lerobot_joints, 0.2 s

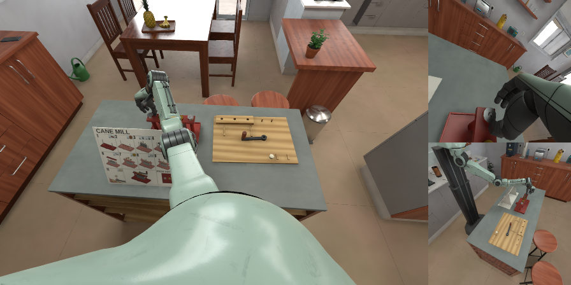R joints -32 53 45 23 -69 -41, 694 482 159, 1 -1 -100, 34 94 0, 41, tips 18 22 149, 31 82 150, 8 83 150, -13 49 79. Torso joints 740. Base. Head 11 56. Camera 101 13 848, 55 11 -83, 19 -98 0
{"j1.pos": -31.6, "j2.pos": 52.8, "j3.pos": 45.1, "j4.pos": 23.2, "j5.pos": -69.0, "j6.pos": -41.3, "grip.pos": 36, "thumb_x.pos": 18.3, "thumb_y.pos": 22.2, "thumb_z.pos": 149.0, "index_x.pos": 30.8, "index_y.pos": 82.3, "index_z.pos": 149.7, "middle_x.pos": 7.8, "middle_y.pos": 82.8, "middle_z.pos": 149.9, "ring_x.pos": -13.4, "ring_y.pos": 48.6, "ring_z.pos": 79.3, "t1.pos": 740.1, "forward.pos": 0.0, "left.pos": 0.0, "turn_left.pos": 0.0, "pan.pos": 10.9, "tilt.pos": 55.9}

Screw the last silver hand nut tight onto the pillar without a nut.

{"j1.pos": -31.8, "j2.pos": 51.0, "j3.pos": 48.7, "j4.pos": 23.0, "j5.pos": -70.6, "j6.pos": -40.6, "grip.pos": 23, "thumb_x.pos": 25.7, "thumb_y.pos": 27.7, "thumb_z.pos": 148.9, "index_x.pos": 30.8, "index_y.pos": 82.3, "index_z.pos": 149.7, "middle_x.pos": 7.3, "middle_y.pos": 83.1, "middle_z.pos": 149.5, "ring_x.pos": -13.3, "ring_y.pos": 48.7, "ring_z.pos": 79.1, "t1.pos": 740.1, "forward.pos": 0.2, "left.pos": 0.0, "turn_left.pos": 0.0, "pan.pos": 10.9, "tilt.pos": 55.9}
